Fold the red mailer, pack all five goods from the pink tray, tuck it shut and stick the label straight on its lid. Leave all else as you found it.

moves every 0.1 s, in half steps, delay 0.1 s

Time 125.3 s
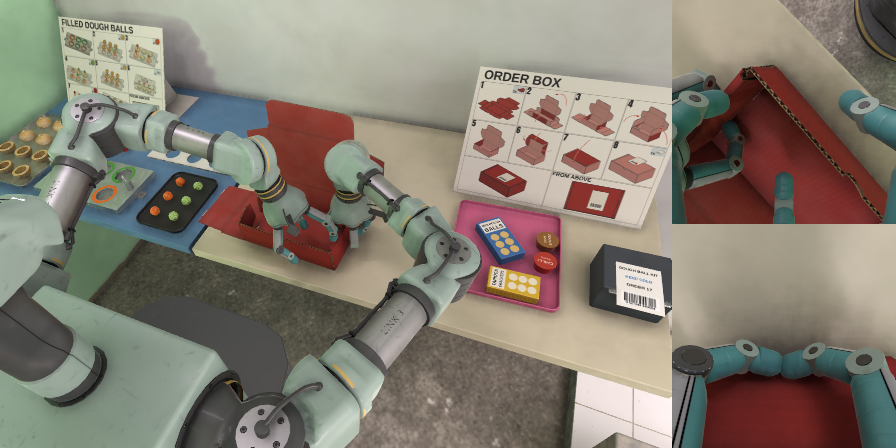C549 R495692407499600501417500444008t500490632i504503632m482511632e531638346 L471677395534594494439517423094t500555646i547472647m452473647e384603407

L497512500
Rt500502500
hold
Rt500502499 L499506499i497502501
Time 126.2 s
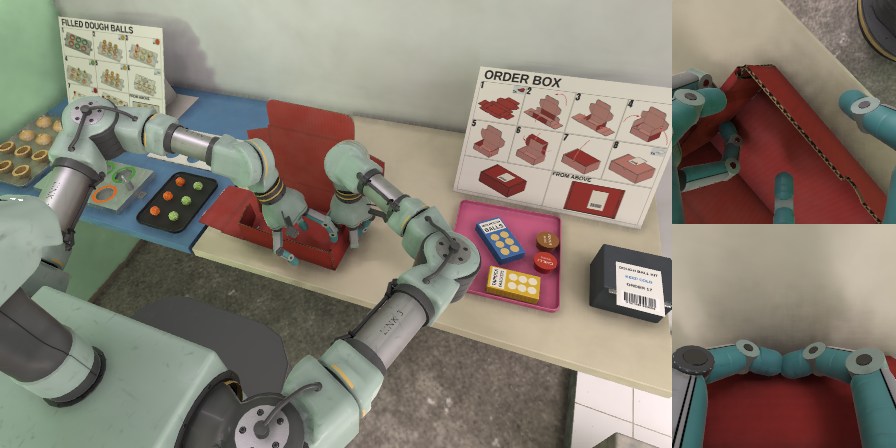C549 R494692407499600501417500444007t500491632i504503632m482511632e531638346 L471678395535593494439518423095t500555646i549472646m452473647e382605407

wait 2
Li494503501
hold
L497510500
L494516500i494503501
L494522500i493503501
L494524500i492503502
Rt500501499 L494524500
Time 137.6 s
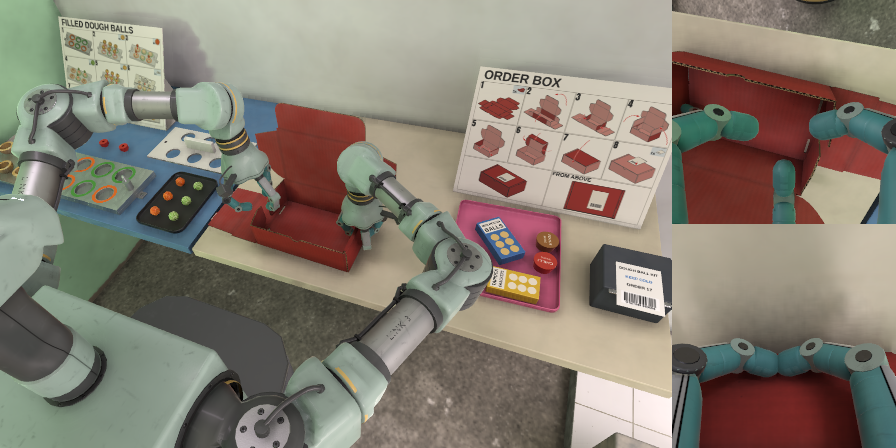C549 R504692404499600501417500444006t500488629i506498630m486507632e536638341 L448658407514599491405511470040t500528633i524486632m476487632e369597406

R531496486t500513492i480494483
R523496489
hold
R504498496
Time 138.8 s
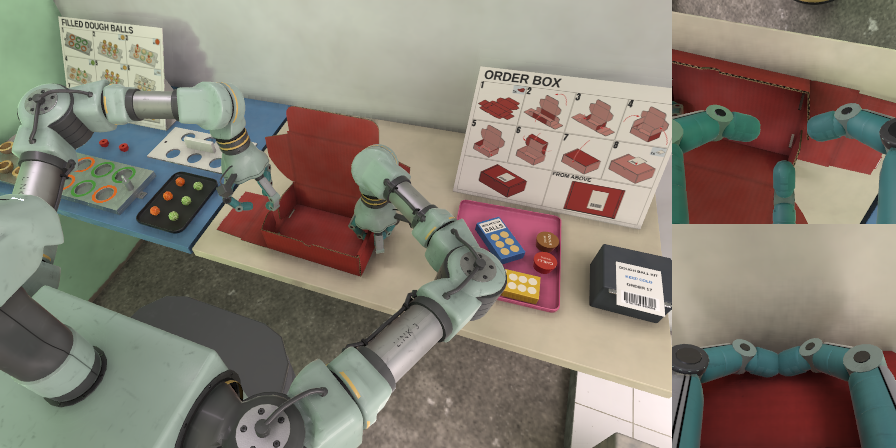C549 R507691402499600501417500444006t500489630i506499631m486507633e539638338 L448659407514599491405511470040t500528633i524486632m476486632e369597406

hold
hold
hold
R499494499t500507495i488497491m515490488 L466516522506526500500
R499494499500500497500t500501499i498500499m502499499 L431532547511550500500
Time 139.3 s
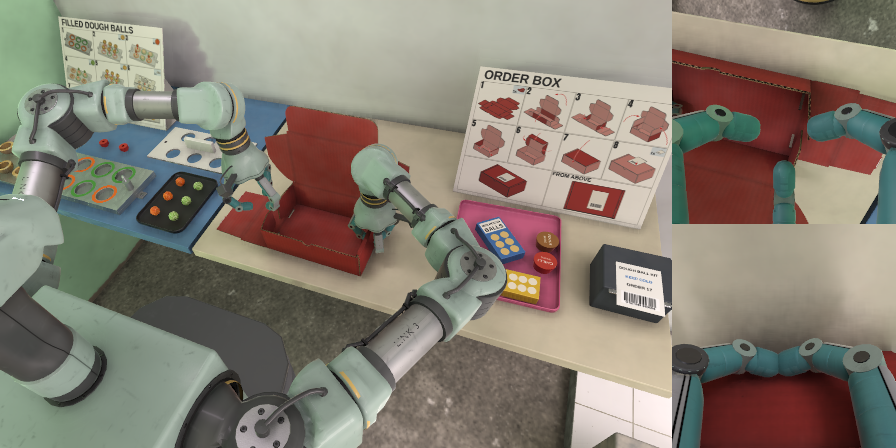C549 R507691402499600501417500444006t500489630i506499631m486507633e539638338 L447659408514599491404511474040t500528633i524486632m476486632e368597406

R497494500499498496500t500499500i501501500m499501500 L404546567513568502500
R494494500499498496500t500497500i502502500m498501500 L397550572513572502500
R496492499499498496500t500496500i503502500m497502500 L401554573513572502500
R499492499499500496500t500493500i508506500m494503499 L408560572513566502500
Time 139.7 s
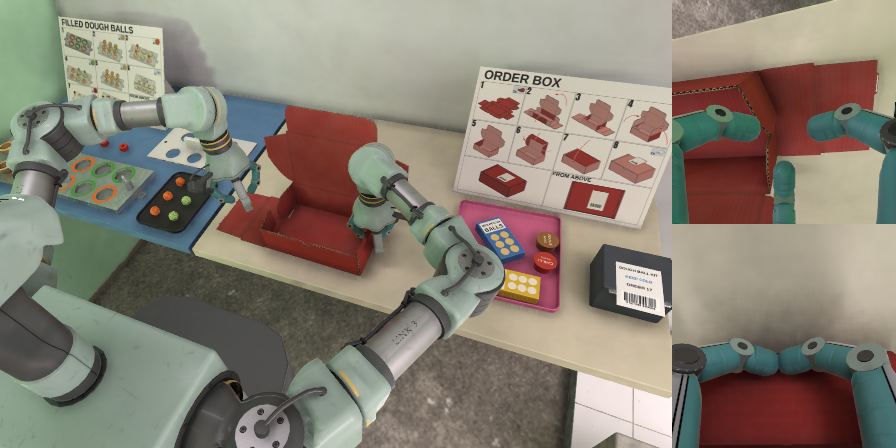C549 R507690402502600500418502443012t500485630i509500631m483509633e538637339 L428669422510599494403511521040t500528633i524486632m476486632e355609408

R499492499499500496500t500485501i520515500m487508499 L425570566510550502500
R499494499497500497500t500482507i524517507m482511509 L445580561507532502500
R499494499497498497500t500477515i525517515m482511513 L464588554504516501500
R499494499497498497500t500479514i518512513m488508510 L476584548
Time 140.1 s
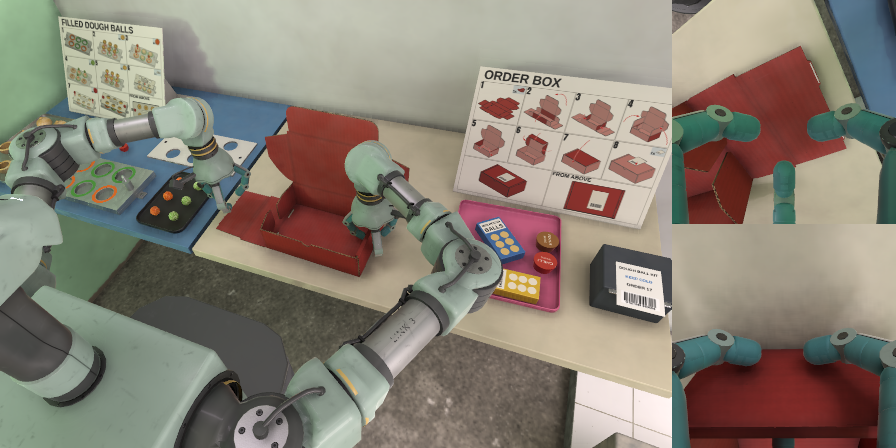C549 R507690402504600499418503443063t500462642i535519642m464520643e537636340 L419684433508600496409509539040t500528633i524486632m476486632e349621408

R499494499499498496500i511507508m492505506 L487558529
R499494499499498496500 L494528514
R497494497499498496500
R499494496499500496500i500501500
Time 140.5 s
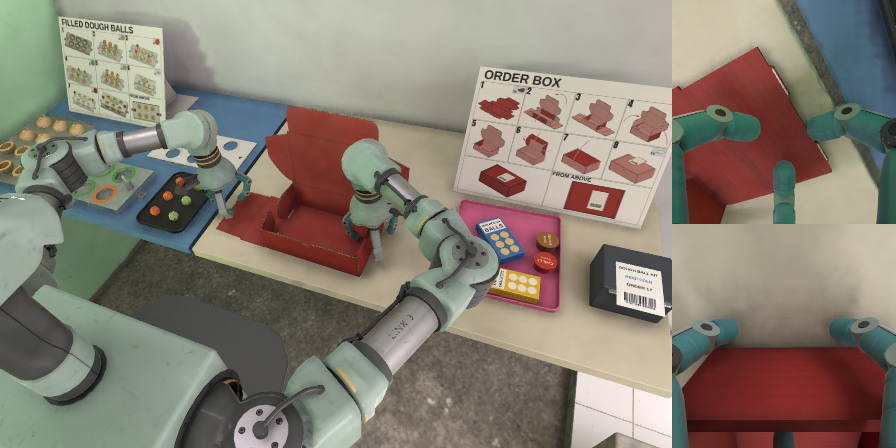C549 R507689402506600498419504442080t500452647i542523647m459524646e536635341 L417689436508600496409509540040t500528633i524486632m476486632e349627409

R499494499499500496500
R499494499
R499494499497498497500
R499494499497498497500
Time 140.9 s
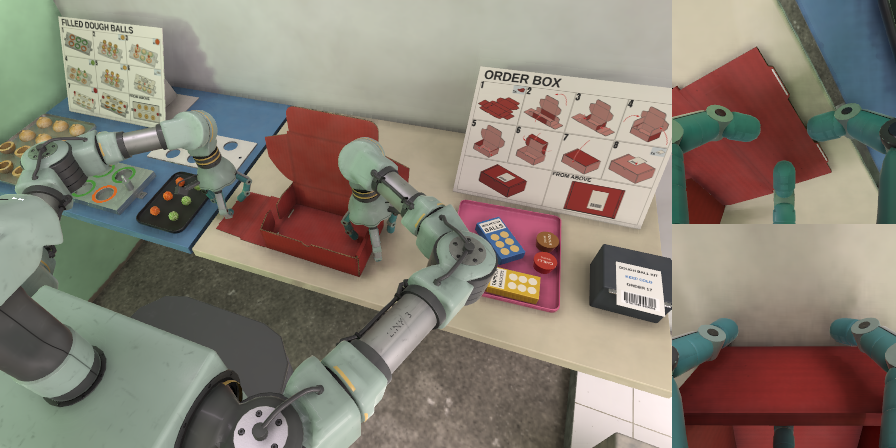C549 R507689402508600497419505442080t500452647i541524646m458524647e536633342 L417689436508600497409509540040t500528633i524486632m476486632e349627408

R499494499499498496500
R499494499499500496500
R499492499499500496500
R499492499497498497500
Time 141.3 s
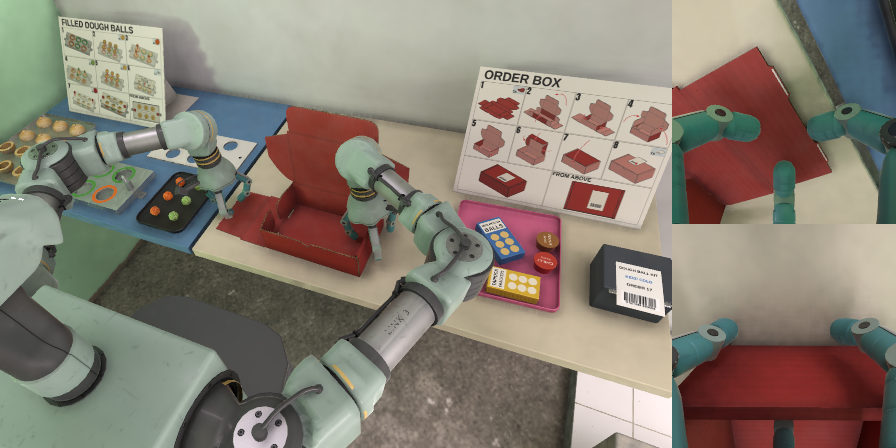C549 R506688403511599496419506441080t500452647i541524646m458524647e535632343 L417689436508600497409509540040t500528633i524486632m476486632e349627408

R499492499497498497500
R499496499499498496500
R499506499
R500516497
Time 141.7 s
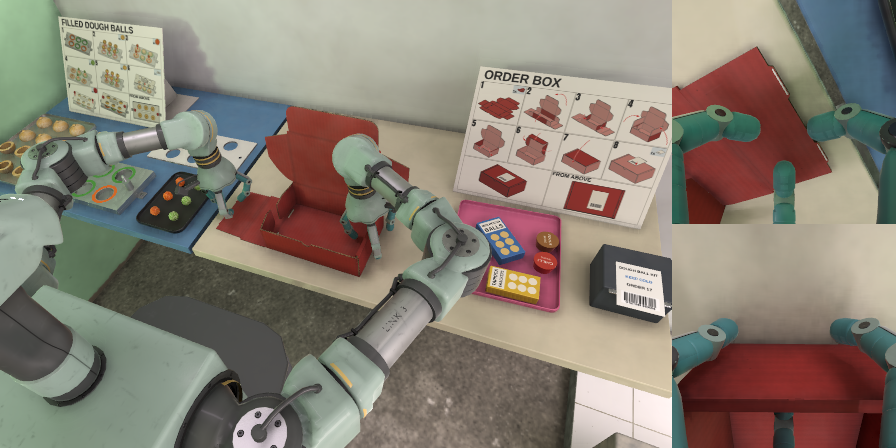C549 R506688403513599495420507440080t500452647i541524646m458524647e534631344 L417689436508600497409509540040t500528633i524486632m476486632e349627409

R500522497
R500522497
R500524497
R501528496m498501501
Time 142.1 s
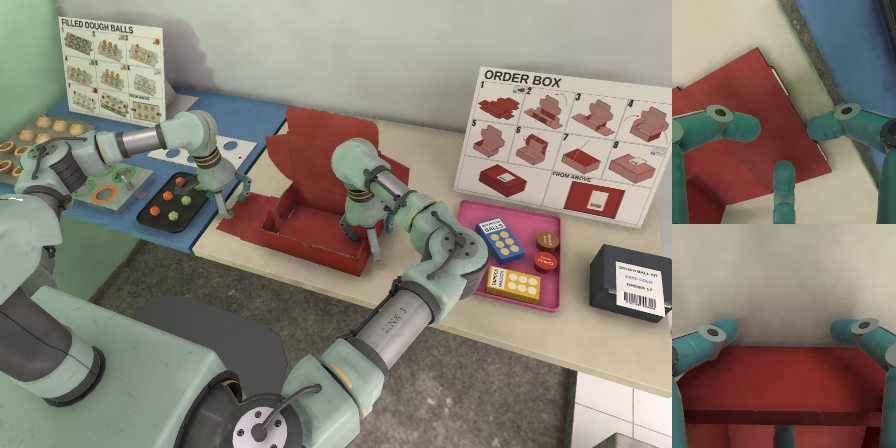C549 R506690403512599496420507440078t500452647i541524646m461523645e534634344 L417689436508600497409509540040t500528633i524486632m476486632e349627409

R504532496
R506534494m496502503
Rm494503504
Rm493504504
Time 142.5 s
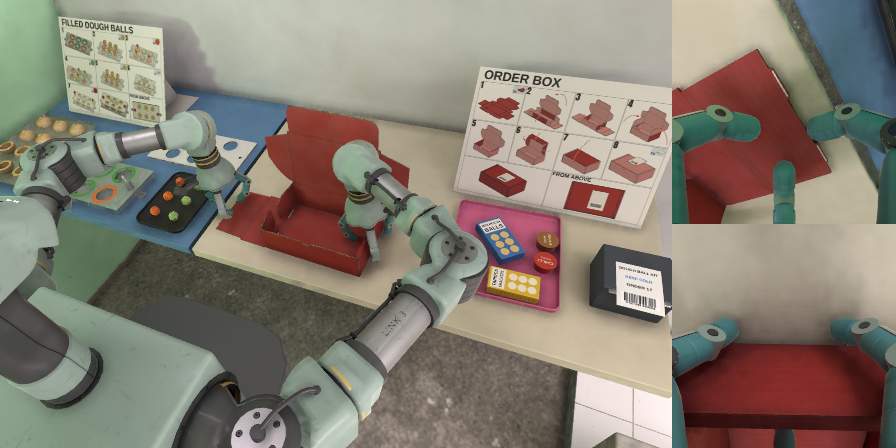C549 R505691403510599497420506440077t500452647i541524646m463522643e534635344 L417689436508600497409509540040t500528633i524486632m476486632e349627409

Rm491504505
Rm490505505
R507530493m489505506
Rm488505506
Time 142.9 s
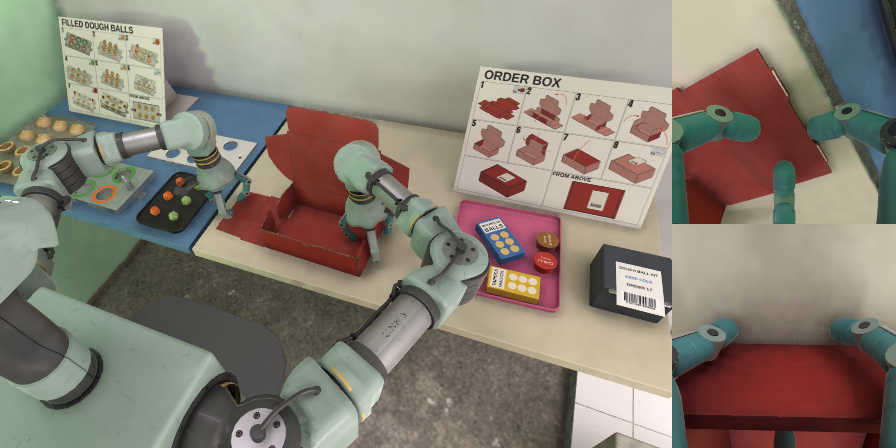C549 R505691403509600498420506440077t500452647i541524646m463522644e534635344 L417689436508600497409509540040t500528633i524486632m476486632e349627409

Rm487505506
Rm486506505 L506498500
Rm484506505 L507498502
Rm483507504
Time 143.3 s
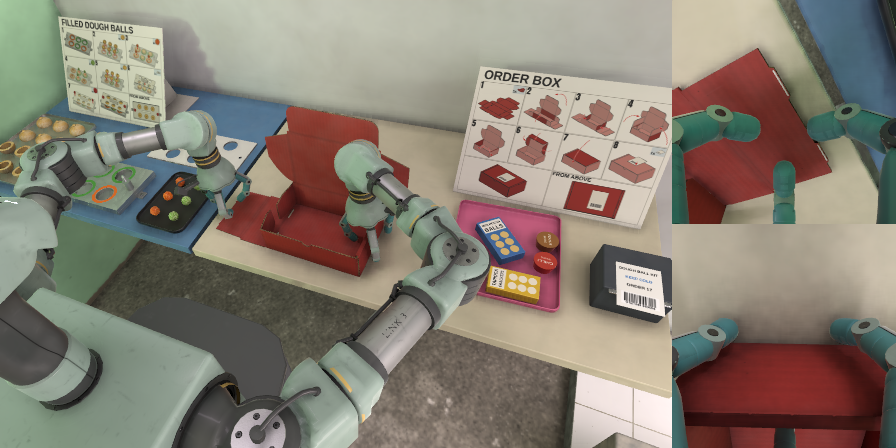C549 R505690403509600498420506440077t500452647i541524646m463523646e534635343 L418689436508600497409509540040t500528633i524486632m476486632e349627409

Rm482507504
hold
Rm481507503
hold
Rm480507503 L503506500
R504536493m479507502 L501520501500502500500
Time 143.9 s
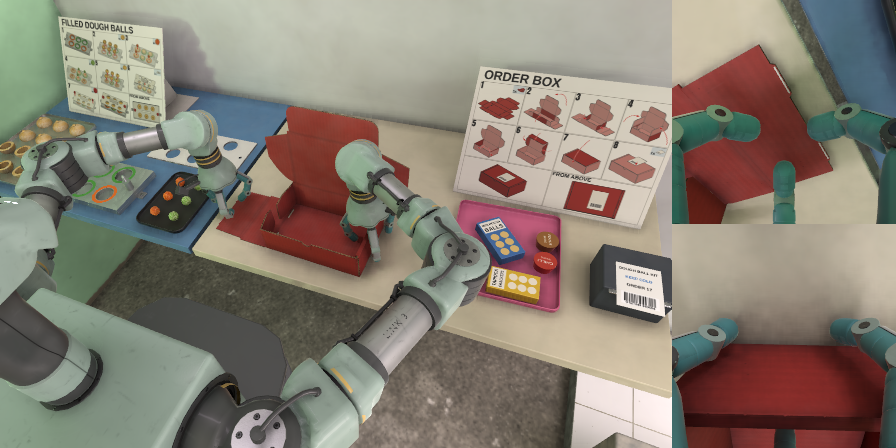C549 R506690403509600498420506440077t500452647i541524646m462523646e534635343 L418689436508600497409509540040t500528633i524486632m476486632e350627409

L501532501
Rm478507502 L501532501
Rm478507502 L504524499
Rm478507502 L509512497
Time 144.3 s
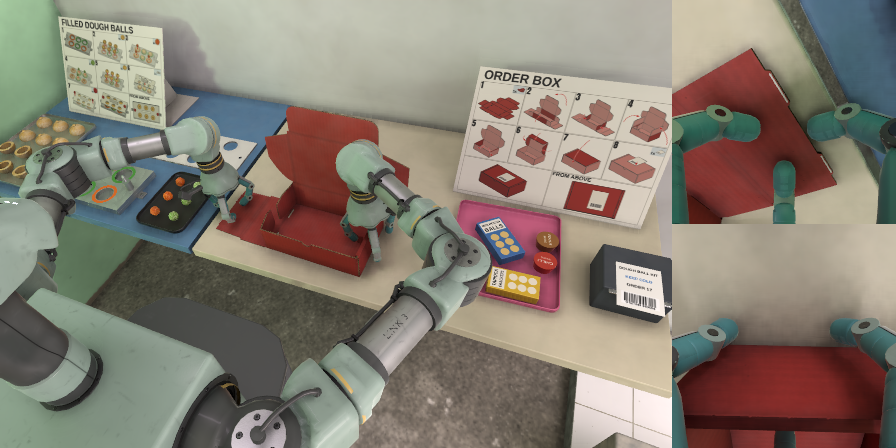C549 R506690403509600498420506440078t500452647i541524646m461524646e535635343 L418695436508600496409509540040t500528633i524486632m476486632e350630409

Rm477507502 L510504496
L514502495
L514500495
Rm476507501 L516500493
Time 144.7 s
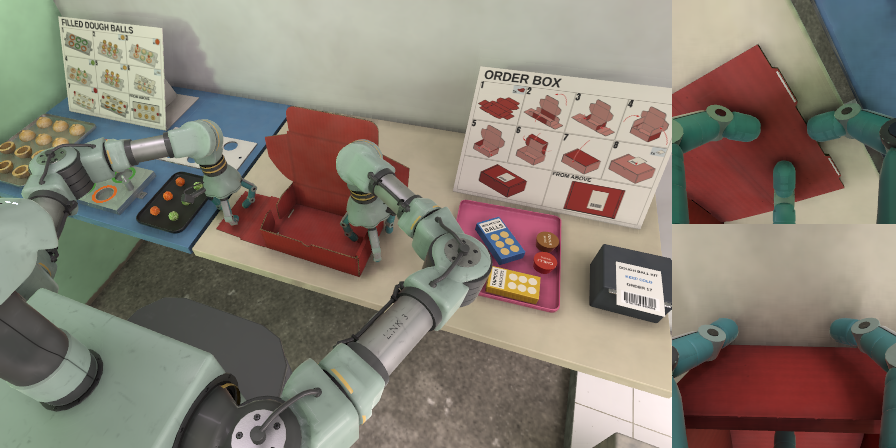C549 R506690403509600498420506440078t500452647i541524646m461523646e535635343 L420695435508600497409509540040t500528633i524486632m476486632e351631409

L514500495
Rm475507501
L509500497496500493500
L507496496491500479500t500496499
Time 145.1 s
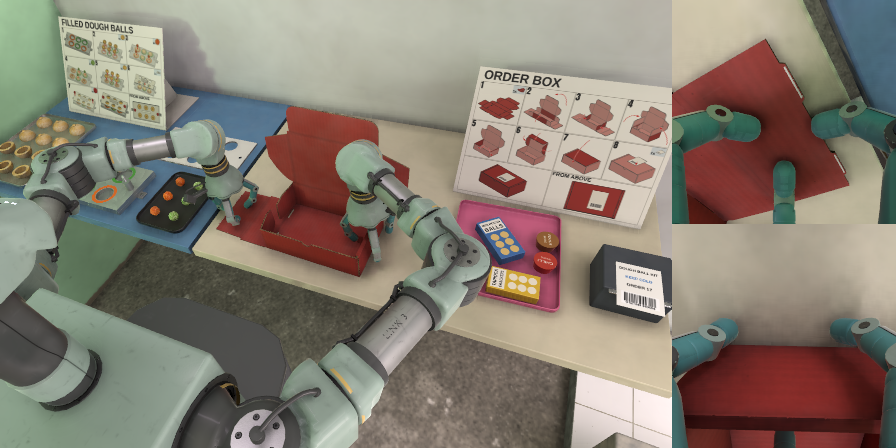C549 R506690403509600498420506440078t500452647i541524646m461523646e535635343 L421695435508600497409509540042t500531633i524486632m476486632e352631409

Rm474508501 L506492497485500467500t500495499
L503488497482500459500
L503486497480500456500t500493498
L504482499480500456500t500492497
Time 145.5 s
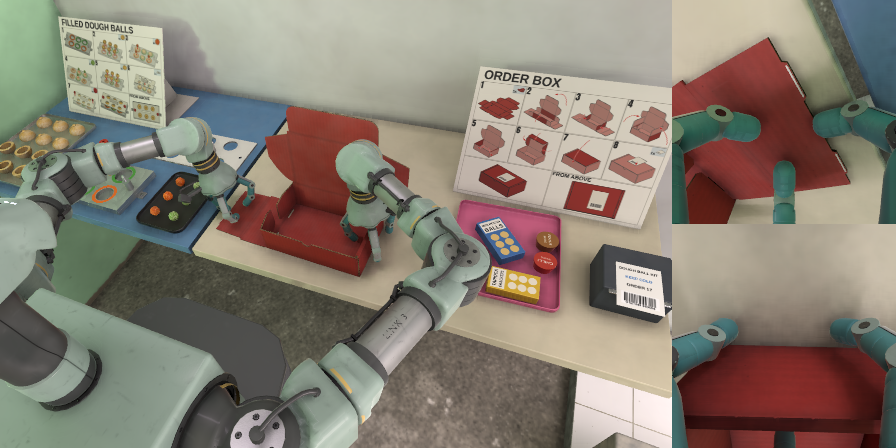C549 R506690403509600498420506440078t500452647i541524646m461523646e535635343 L420692435532594487414534538042t500532634i524486632m476486632e344635407

Rm473507501 L506476497481500457500t500491497
L510472496482502459500t500490497
L514466495485500464500
Rm472508500 L520462492488500470500t500489496
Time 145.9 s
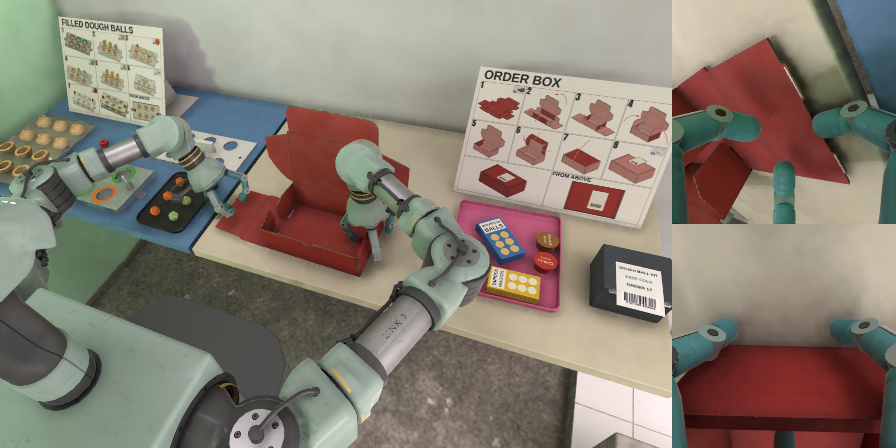C549 R506690403509600498421506440078t500452647i541524646m461523646e535635343 L420688435549585479423553534042t500532633i524486632m476486632e337639404

L527460488491500479500
L537462484t500490498
Rm471508500 L543470481
L544480480500502503500t500498503
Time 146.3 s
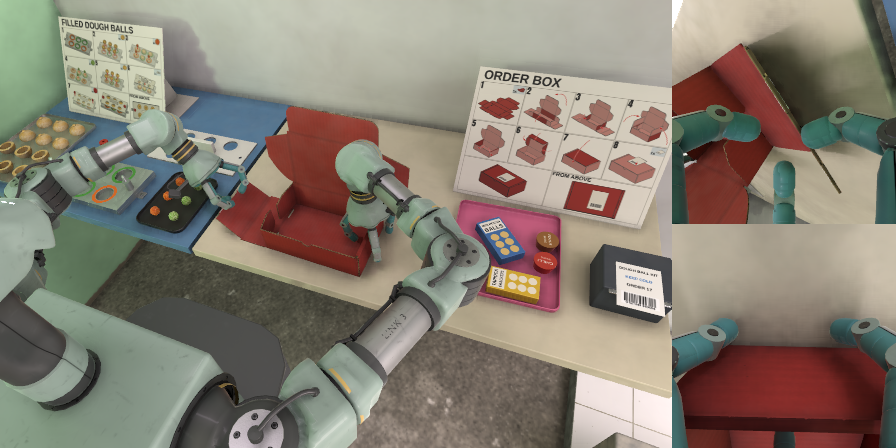C549 R506690403509600498420506440079t500452647i541524646m460524645e535635343 L425680433556579476427561532033t500519626i524486632m476486632e337638404

L543492481501502507500t500502505
L543498481504500510500t500506507
L530512488503500509500t500509509
L504534501501500507500t500512510
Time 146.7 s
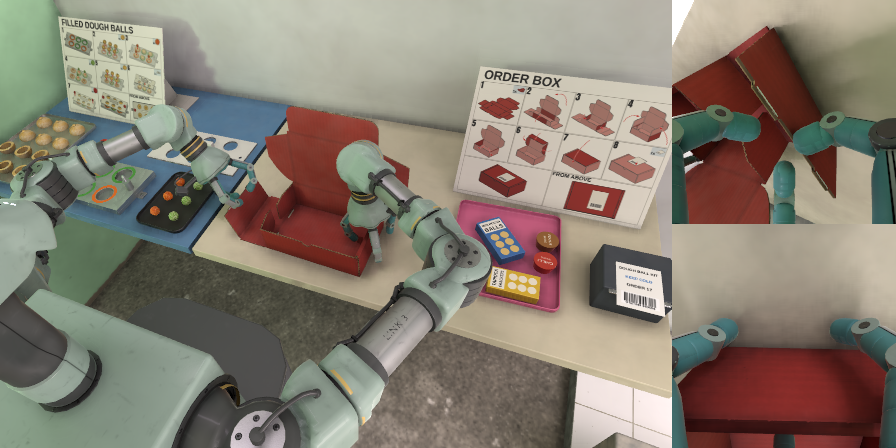C549 R506690403509600498420506440079t500452647i541524646m459524645e535635343 L430678431552582478425557534032t500517626i524486632m476486632e341636406

L480554517t500514510
L461552529501500501500t500508503
R499534496493502490500m474506501 L461544526501500501500
L474526516t500499498
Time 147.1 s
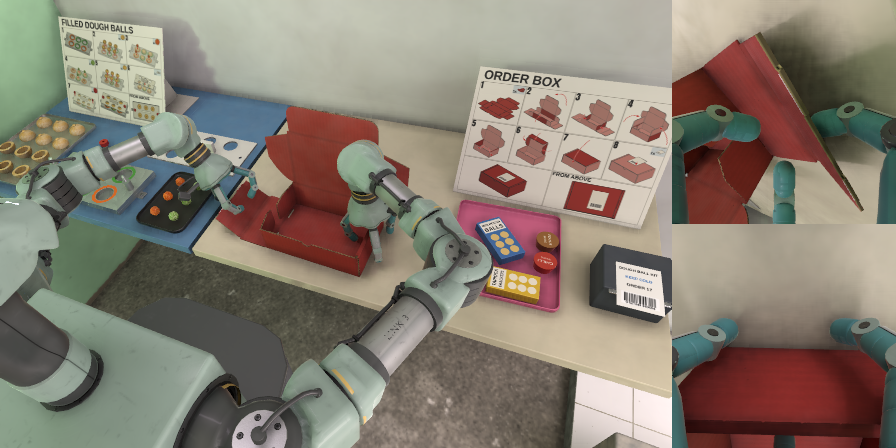C549 R506690403509600498421505439079t500452647i541524646m459524645e535635343 L425688434550583478424555534042t500532636i524486632m476486632e340640405

Rm474506501 Lt500497497
hold
Rm474506501 Lt500498498
Rm474505501 Lt500499499
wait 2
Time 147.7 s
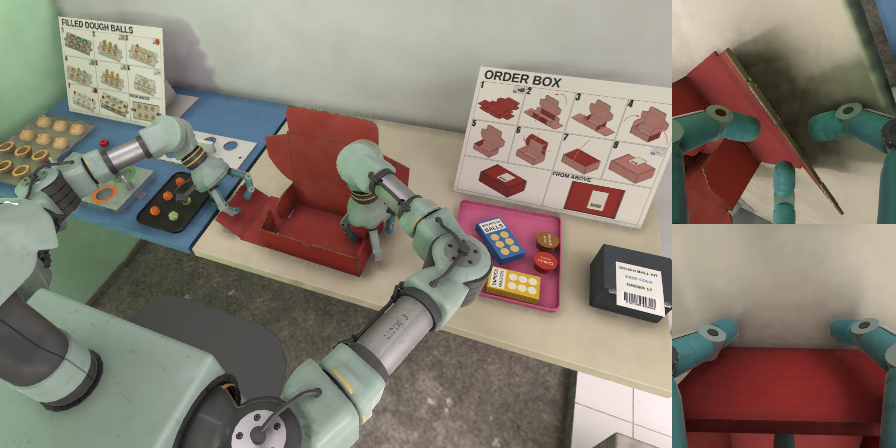C549 R506690403509600497421505440079t500452647i541524646m460524645e535635343 L424689435550584478424555534040t500528632i524486632m476486632e339641405

L501502501
hold
hold
Rm474505501 L500500500
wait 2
Lt500495500i496502500m504502500
hold
Rm474504501 Li496502500m504502500
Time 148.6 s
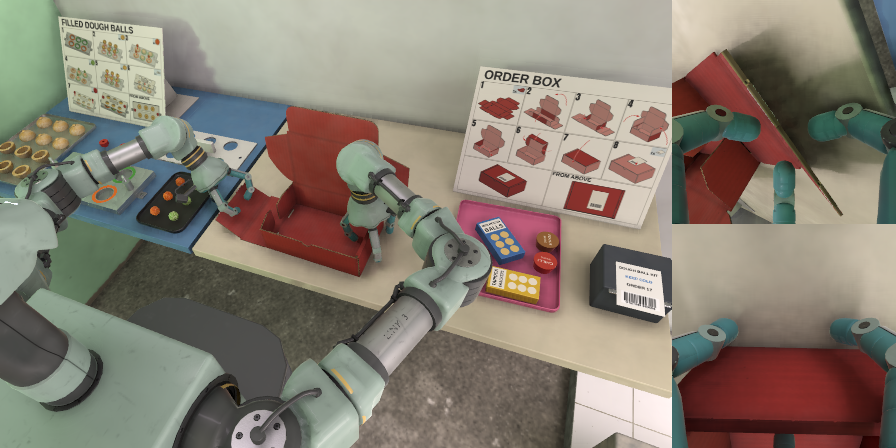C549 R506690403509600497421505439079t500452647i541524646m460524645e535635343 L423689435550584478424555534036t500526632i523487632m477487632e339641405

Lt500497500i496503500m504502500
Lt500497500i496503500m504502500
Lt500497500i496502500m504502500
Rm475504501 Lt500497500i496502500m504502500
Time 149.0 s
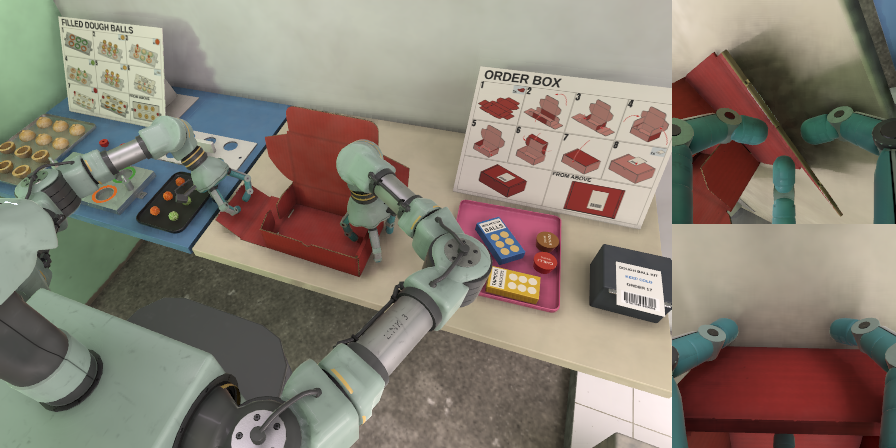C549 R506690403509600497421505439079t500452647i541524646m460523645e535635343 L423689435550584478424555534026t500522632i518490632m482490632e339641405

Lt500496500i496502500m504502500
Lt500496500i496502500m504502500
Lt500496500i496502500m504503500
Lt500496500i496503500m504503500
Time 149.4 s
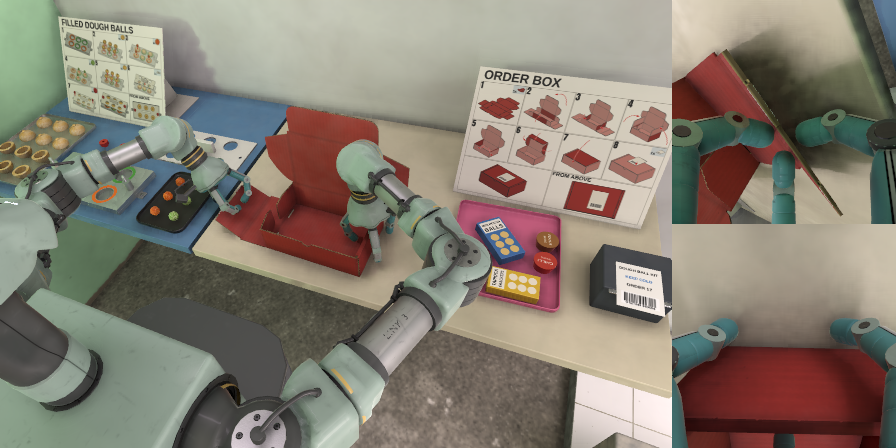C549 R506690403509600497421505439079t500452647i541524646m460523645e535635343 L423689435550584478424555534017t500517633i513492633m486492632e339641405

Lt500496500i496503500m504503500
Rm475504502 Lt500496500i496503500m504502500
Lt500501500i495503500m505502500
Lt500501499m505503499
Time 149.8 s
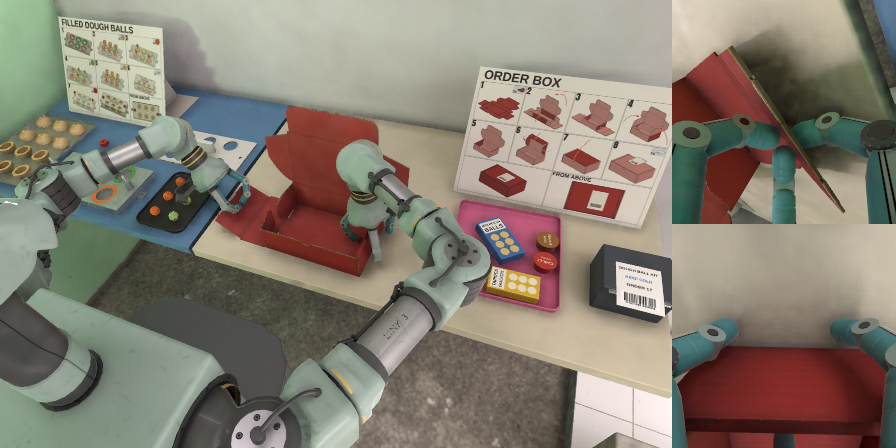C549 R506690403509600497421505439079t500452647i541524646m460523645e535635343 L423689435550584478424555534009t500514634i510494633m490494633e339641405

Li495504499m505503499
Lt500496498i497503497m503502498
Lt500488493i489507489m511507490
Lt500482488i481511481m518511482
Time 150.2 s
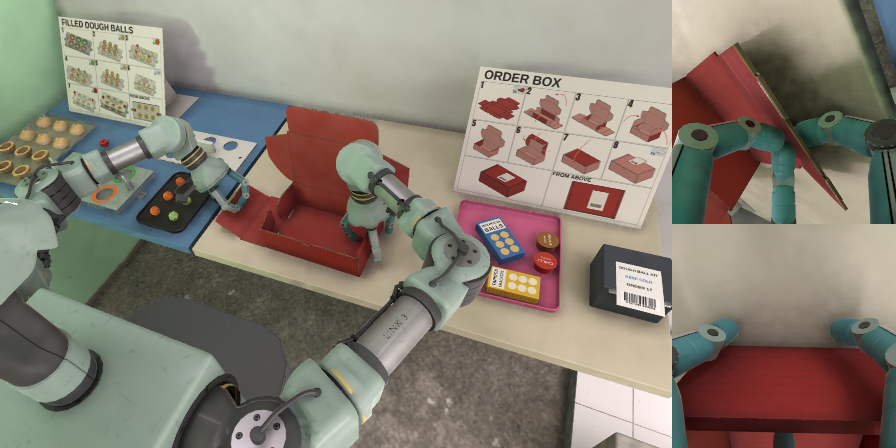C549 R506690403509600497421505439079t500452647i541524646m460523645e534635343 L423689435550584478424555534005t500516633i507495633m494496633e339641405

Lt500481486i479513478m520512479
Lt500482486m520513480
Lt500482486
hold
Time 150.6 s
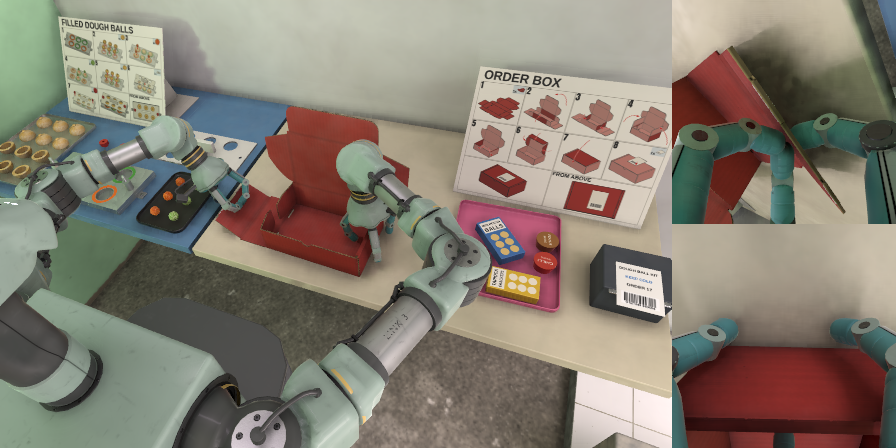C549 R506690403509600497421505439079t500452647i541524646m460523646e535635343 L424689435551583478424555534002t500513633i506495632m495495631e339641405

hold
L503496500503500506500
L510482496507498516500e517464512
Rm474504501 L521466491512500527500e535444519
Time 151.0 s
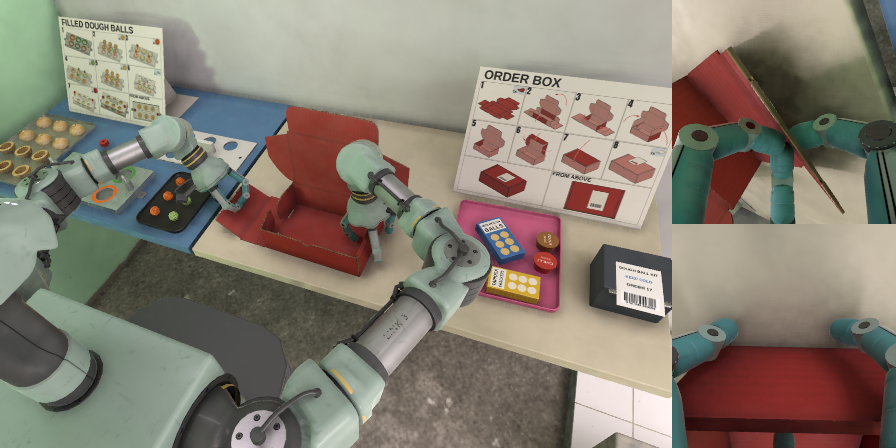C549 R506690403509600497421505439079t500452647i541524646m460523646e535635343 L424688435548585479422553535002t500512633i506495632m495495631e340639405

L531452486513500534500
L537444484515500538500
L543440481516498540500
L549438478518498539500
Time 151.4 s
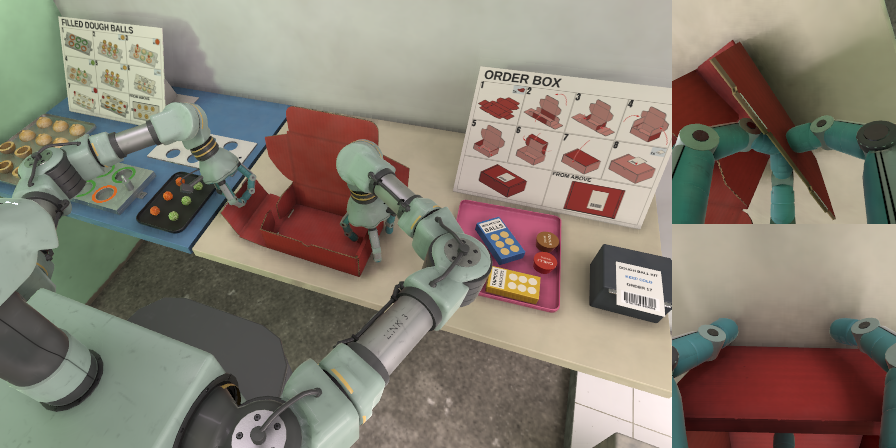C549 R506690403509600497421505439079t500452647i541524646m460523645e535635343 L430680433530595487413532538000t500511631i505496632m495496632e350627409

L554440476516500537500t500485489m520513479
L559444474515500533500
L563450473514500531500
L567460472514500531500
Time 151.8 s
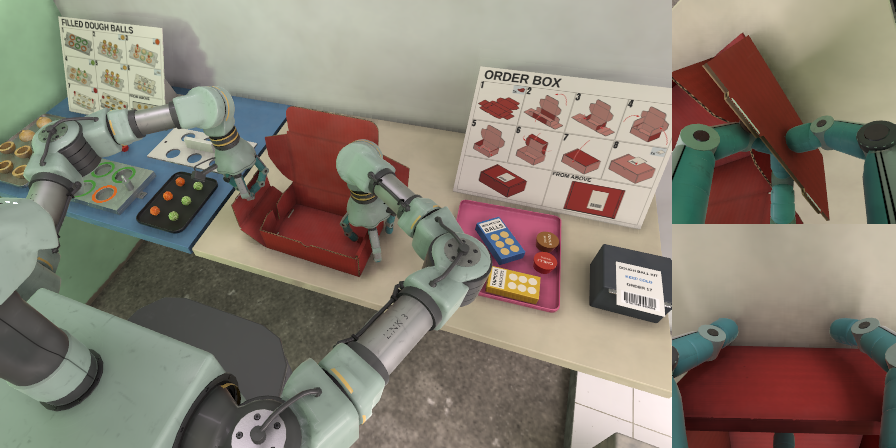C549 R506690403509600497421505439079t500452647i541524646m460523645e535635343 L439669428507600498409507540000t500511631i505496632m495496632e366613410

L568470470512500530500
Rm474505501 L559480474509500524500
L537490484
hold
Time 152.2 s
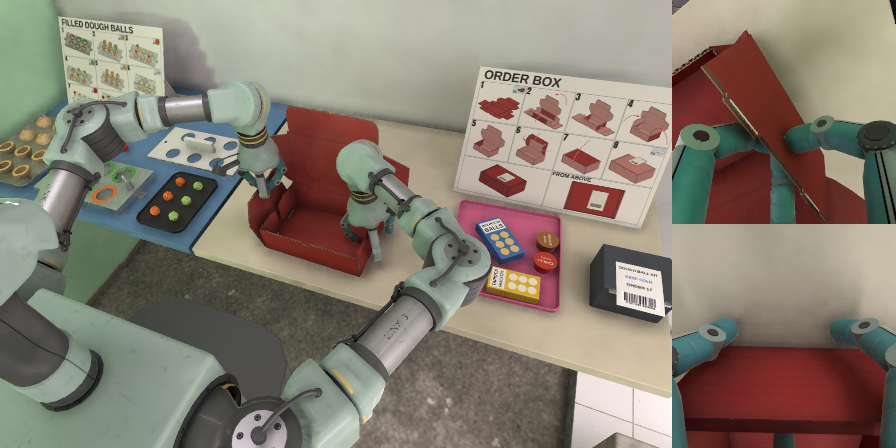C549 R506690403508600497421505439079t500452647i541524646m459523645e534635343 L448666425493600504409493540000t500511631i505496632m495496632e382605407

hold
hold
hold
L493502504497500494500t500486489
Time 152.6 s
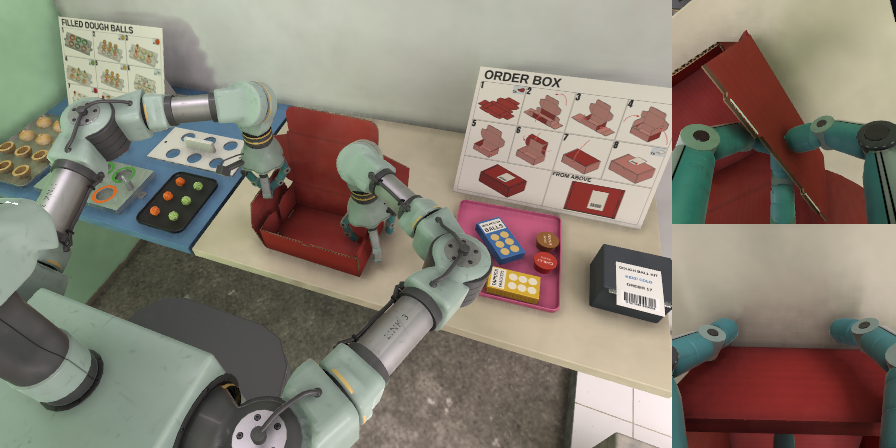C549 R506690403509600497421505439079t500452647i541524646m460523645e535635343 L448666425493600504409492540000t500511631i505496632m495496632e383605407

Rm475504501 L481504507495500491500t500492495i487508488m512508488
L464506515493500484500t500508504i508497503m492497503
L453510520491500479500t500523509i525486508m474486508
L443510524488500473500t500523509i528484508m472484509
